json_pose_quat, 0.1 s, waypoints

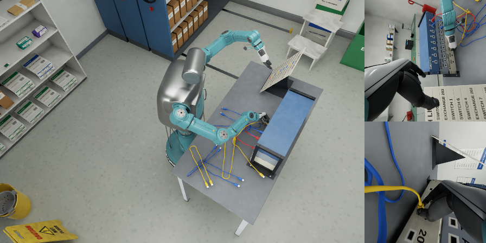R 632 53 852, 68 -20 -70, 28 96 0, 2, tips 17 33 124, 16 57 125, 7 45 63. L 538 326 1181, 50 27 -82, -48 88 0, 46, tips 15 -5 124, 15 -88 126, 6 -44 74. Base. Camera 455 -1017 2526, -22 47 -85, 95 30 -9
{"right": {"position": [0.632, 0.053, 0.852], "rotation": [0.382, 0.129, 0.913, -0.056], "gripper": 0.002, "thumb": [0.017, 0.033, 0.124], "index": [0.016, 0.057, 0.125], "middle": [0.007, 0.045, 0.063]}, "left": {"position": [0.538, 0.326, 1.181], "rotation": [0.288, -0.237, 0.925, 0.073], "gripper": 0.046, "thumb": [0.015, -0.005, 0.124], "index": [0.015, -0.088, 0.126], "middle": [0.006, -0.044, 0.074]}, "base": [0.000, 0.000, 0.000]}

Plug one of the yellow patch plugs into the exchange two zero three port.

{"right": {"position": [0.640, 0.049, 0.852], "rotation": [0.381, 0.135, 0.913, -0.060], "gripper": 0.000, "thumb": [0.020, 0.061, 0.113], "index": [0.021, 0.031, 0.111]}, "left": {"position": [0.538, 0.325, 1.180], "rotation": [0.287, -0.239, 0.925, 0.074]}}
